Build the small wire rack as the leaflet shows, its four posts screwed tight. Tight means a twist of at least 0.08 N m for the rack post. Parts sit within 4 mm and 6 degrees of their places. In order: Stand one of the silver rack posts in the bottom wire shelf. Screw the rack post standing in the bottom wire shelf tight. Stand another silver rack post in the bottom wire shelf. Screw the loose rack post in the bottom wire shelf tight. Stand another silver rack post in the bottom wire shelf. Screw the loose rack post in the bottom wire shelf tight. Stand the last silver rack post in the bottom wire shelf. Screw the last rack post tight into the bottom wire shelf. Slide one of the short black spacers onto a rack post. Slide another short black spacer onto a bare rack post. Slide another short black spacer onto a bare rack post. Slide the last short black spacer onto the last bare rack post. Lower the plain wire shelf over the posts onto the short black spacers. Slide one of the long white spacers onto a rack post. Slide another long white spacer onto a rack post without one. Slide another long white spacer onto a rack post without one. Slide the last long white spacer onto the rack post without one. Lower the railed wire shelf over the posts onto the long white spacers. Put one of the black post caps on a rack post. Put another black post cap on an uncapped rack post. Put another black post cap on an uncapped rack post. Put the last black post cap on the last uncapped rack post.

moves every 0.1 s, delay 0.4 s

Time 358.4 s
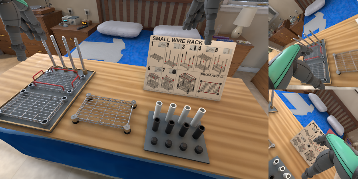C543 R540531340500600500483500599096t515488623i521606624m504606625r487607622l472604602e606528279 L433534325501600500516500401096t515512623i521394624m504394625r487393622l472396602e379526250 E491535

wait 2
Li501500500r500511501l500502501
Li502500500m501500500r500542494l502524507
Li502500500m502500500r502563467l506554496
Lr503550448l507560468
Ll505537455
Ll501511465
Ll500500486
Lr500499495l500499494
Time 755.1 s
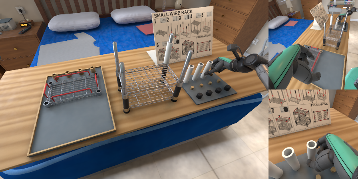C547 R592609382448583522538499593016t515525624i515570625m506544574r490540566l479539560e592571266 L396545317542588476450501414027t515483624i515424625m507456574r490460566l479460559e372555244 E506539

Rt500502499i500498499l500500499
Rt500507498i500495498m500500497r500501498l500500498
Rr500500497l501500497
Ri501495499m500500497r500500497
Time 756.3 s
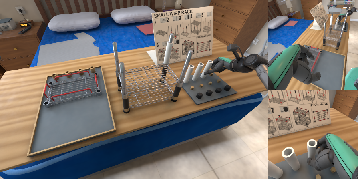C547 R592609382448583522538499593010t515530624i515565625m506544568r490540561l479540555e592571265 L396545317542588476450501414027t515483624i515424625m507456574r490460566l479460559e372555244 E506539

R500464479500499500500m500501499r499501499l500501499
R498462467500498500500
R495462461500497500500
R489461461499497501500
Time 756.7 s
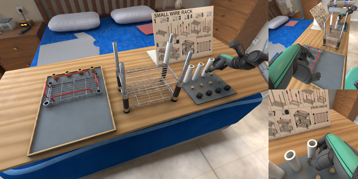C547 R592604381448583522538499593010t515529624i515565625m507544565r490541558l479541553e593570265 L396545317542588476450501414027t515483624i515424625m507456574r490460566l479460559e372555244 E506539

R483459466499497501500
R476458472499497501500
R470458477500497501500
R467457480500497501500
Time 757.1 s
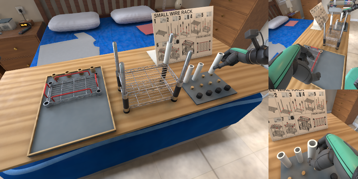C547 R591589368449583521536499593010t515529624i515565625m507545564r490542557l478541552e602571254 L396545317542588476450501414027t515483624i515424625m507456574r490460566l479460559e372555244 E506539

R467457481499497500500
R466457481499497500500e504487507
R466458482499497501500
R466458482500497501500
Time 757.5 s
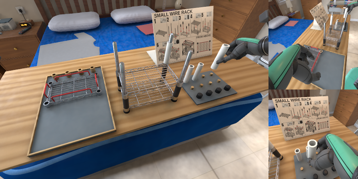C547 R581573357448583519533499594010t515529624i515565625m507545564r490542557l478541552e608568247 L396545317542588476450501414027t515483624i515424625m507456574r490460566l479460559e372555244 E506539

R467458482500497501500
R469461482500497500500
R473465484
R479473489500498500500
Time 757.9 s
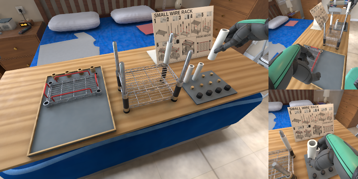C547 R567556349447583516530500595010t515530624i515565625m507545564r490542557l478541552e609564250 L396545317542588476450501414027t515483624i515424625m507456574r490460566l479460559e372555244 E506539

R485481492
R493491496499499501500
R498496498
hold
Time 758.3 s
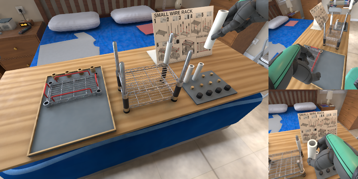C547 R555541342447583515527499596010t515530624i515565625m507545564r490542557l478541552e608559256 L396545317542588476450501414027t515483624i515424625m507456574r490460566l479460559e372555244 E506539

hold
R493504502501500500500
R485509503502500499500t499506498i501494498r500501500
R478515504503500499500
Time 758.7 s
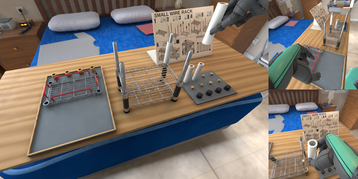C547 R552537341446583514526501597010t515530624i515565625m507545564r490542557l478541552e606557259 L396545317542588476450501414027t515483624i515424625m507456574r490460566l479460559e372555244 E506539

R478517503504500498500
R485518502
R494516501
R499514500t502506499
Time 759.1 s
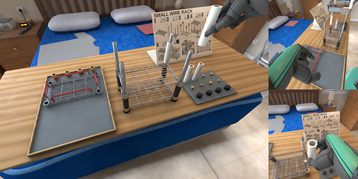C547 R549540342447583516526499597010t514529624i515565625m507545564r490542557l478541552e605558260 L396545317542588476450501414027t515483624i515424625m507456574r490460566l479460559e372555244 E506539

R501512499
R501507500
R500503500
R500500500
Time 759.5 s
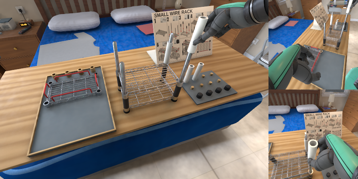C547 R543547343448583518526495597010t514530624i515565625m507545564r490542557l478541552e604562259 L396545317542588476450501414027t515483624i515424625m507456574r490460566l479460559e372555244 E506539

hold
R501500500
R500507500
R500517500
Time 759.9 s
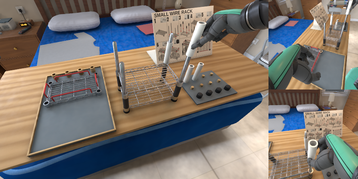C547 R543549342448583518526496597010t515529624i515565625m507545564r490542557l478541552e605563257 L396545317542588477450501414027t515483624i515424625m507456574r490460566l479460559e372555244 E506539

R500528500
R500534500
R500539499
R500540500
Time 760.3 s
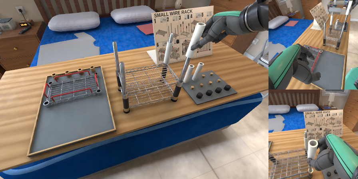C547 R543551342448583518526496597010t515529624i515565625m507545564r490542557l478541552e605564257 L396545317542588477450501414027t515483624i515424625m507456574r490460566l479460559e372555244 E506539

R501539500
R500536500
R500529499
R500521500t500505499i501496499
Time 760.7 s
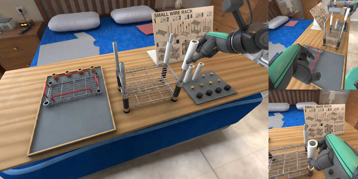C547 R543565342447583518526496597010t515529624i515565625m507545564r490542557l478541552e606569251 L396545317542588476450501414027t515483624i515424625m507456574r490460566l479460559e372555244 E506539

R500510500t500502500i500499500
R500503500t500499500i500501500
Rt500499500i500501500
Rt500498500i500502500
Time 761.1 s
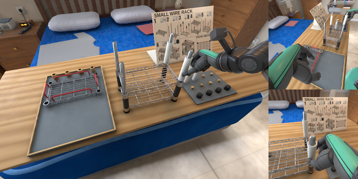C547 R543579342447583518526496597010t515529624i515565625m507545564r490542557l478541552e606574244 L396545317542588477450501414027t515483624i515424625m507456574r490460566l479460559e372555244 E506539

Rt500497500i500502500
Rt500496500i500503500
Rt500496500m500499503r500500502l500499502
Ri500502500m500499506r500500504l501498503
Ri500502500m500500506r500500504l500499502
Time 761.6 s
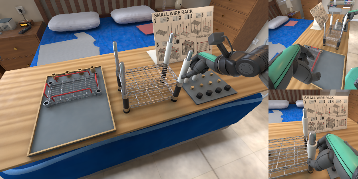C547 R543580342447583518526496596014t515527624i515567625m507545564r490542557l478541552e606574243 L396545317542588476450501414027t515483624i515424625m507456574r490460566l479460559e372555244 E506539

Rt500499500m500500506r500498505l501498503
Rm500499503l501498503
Rm500500502r500499503
Rm500500502r500500502l500500502
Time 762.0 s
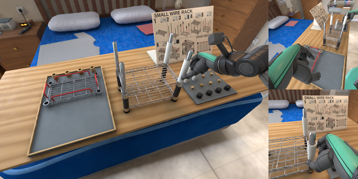C547 R543580342447583518526496596019t515523624i515570625m507544569r490542560l479540554e606574243 L396545317542588476450501414027t515483624i515424625m507456574r490460566l479460559e372555244 E506539

hold
R502499499t500496500i500503500
R509496497i500504500l500501501
R519494495e513488488
R533497498500499500500
R542504504t500499500
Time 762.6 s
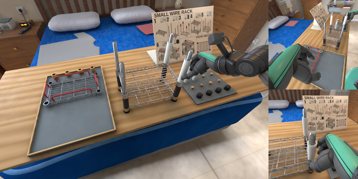C547 R543580342447583518526496596020t515523624i515571625m507543574r490541566l479538558e606574243 L396545317542588476450501414027t515483624i515424625m507456574r490460566l479460559e372555244 E506539

R546515514499498500500
R545523523499497500500
R544528527499497500500
R543529528499497500500
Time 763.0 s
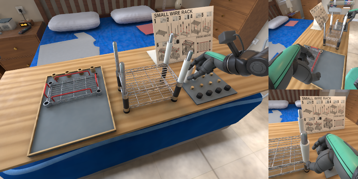C547 R551579341448583518525495597025t515519624i515575625m507543574r490541566l478539559e610571239 L396545317542588477450501414027t515483624i515424625m507456574r490460566l479460559e372555244 E506539

R544528527499497500500
R544528527499498500500
R543529528499498500500
R539528530499497500500
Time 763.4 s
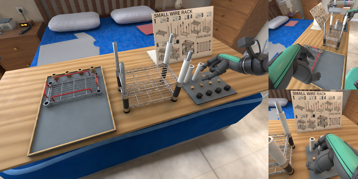C547 R569587349447583514522497598026t515518624i515575625m507544574r490541566l478539559e611569238 L396545317542588477450501414027t515483624i515424625m507456574r490460566l479460559e372555244 E506539

R524524534500497500500
R507518536499497499500
R492510531499498499500
R487503521
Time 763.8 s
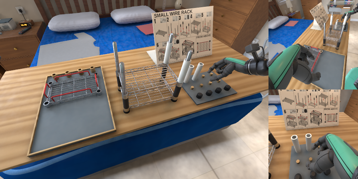C547 R586599360445583511518499598026t515518624i515575625m507544574r490541566l478539559e606571248 L396545317542588477450501414027t515483624i515424625m507456574r490460566l479460559e372555244 E506539

R491501510500500499500
R497499504
hold
R500499500
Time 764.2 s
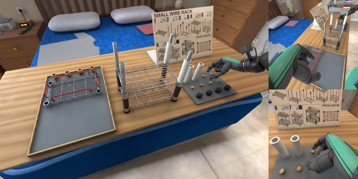C547 R592606373444582507513500599026t515518624i515575625m507544574r490541566l478539559e596567265 L396545317542588477450501414027t515483624i515424625m507456574r490460566l479460559e372555244 E506539

R499500500t500502500i500498500
R494501500t500504500i500497500m500500499
R487502501t500502500i500499500m499500500
R481504502t500503500i500498500
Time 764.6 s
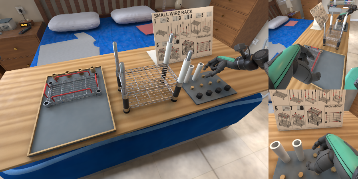C547 R589607376444583507513500599026t515518624i515575625m507544574r490541566l478539559e593566268 L396545317542588477450501414027t515483624i515424625m507456574r490460566l479460559e372555244 E506539

R479505502t500499500i499500500
R481505502
R486503502i500501500
R492502501
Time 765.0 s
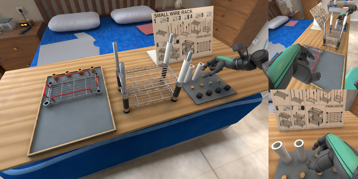C547 R587607377445583507513500599022t515521624i515573625m506544574r490541566l478539559e593567267 L396545317542588476450501414027t515483624i515424625m507456574r490460566l479460559e372555244 E506539

hold
hold
Rt500503500i500498500
Rt500505500i500496500
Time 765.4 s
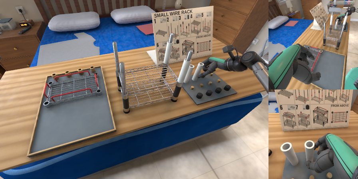C547 R580609377445583507513500599023t515520624i515573625m506543574r490541566l478539559e591570267 L396545317542588476450501414027t515483624i515424625m507456574r490460566l479460559e372555244 E506539

hold
Rt500504500i500496500
Rt500504500i500496500
Ri499496500
Rt500504500i499496500
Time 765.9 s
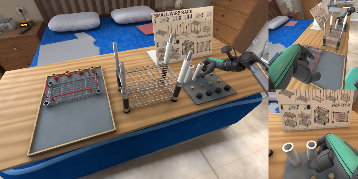C547 R579609378445583507513500599020t515523624i515572625m506543574r490541566l478539559e591570267 L396545317542588476450501414027t515483624i515424625m507456574r490460566l479460559e372555244 E506539

Rt500504500i500496500
Rt500499500i500495500
Rt500501499i500498499
Rt501506498i501494498m500500498r500500498l501500499
